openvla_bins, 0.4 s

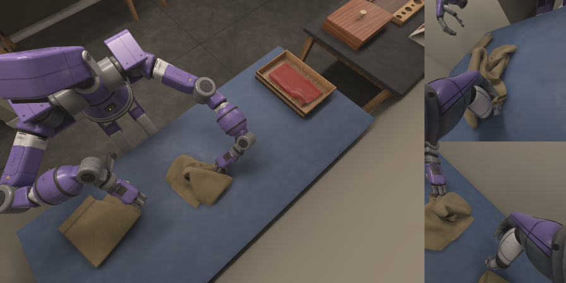R -302 214 847, 3 39 92, 81 53 -25, 50, tips 15 15 124, 21 79 125, 4 80 125, -13 80 122. L 57 123 1076, 4 49 87, 89 -41 19, 11, tips 16 -39 121, 21 -65 124, 4 -67 124, -12 -65 122. Base. Camera 1059, -3 -38 -92

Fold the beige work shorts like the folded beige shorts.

128 128 128 128 128 128 133 128 128 128 128 128 128 128 128 128 128 128 128 128 128 128 128 128 128 1 129 122 126 128 133 127 128 133 127 128 131 128 128 128 128
